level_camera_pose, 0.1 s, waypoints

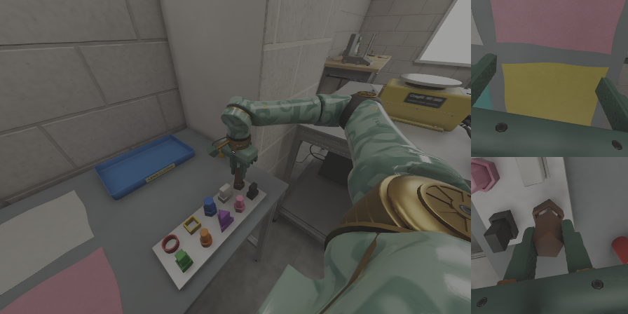R 9 380 377, 0 100 0, -74 0 67, 27. L -443 280 -58, 1 100 -1, 61 -1 -79, 110. Base. Camera 460, 0 63 77, 100 0 0
R502595344500600500426500567027 L389570236501600499561499421110 B500500500

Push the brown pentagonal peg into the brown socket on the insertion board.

R502598344500600500426500567000 L389570235
